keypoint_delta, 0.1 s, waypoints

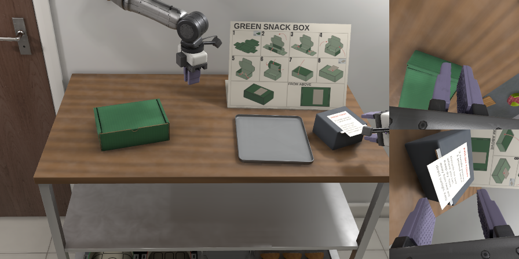R 542 787 1062, -36 50 79, -21 -87 45, 56. L 8 722 1210, 0 100 0, 49 0 -87, 12. Base. Camera 903, 1 61 79, 100 -2 0

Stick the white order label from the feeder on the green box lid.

R482517520498500500497500500 L500500500501500501500500501 B500500500
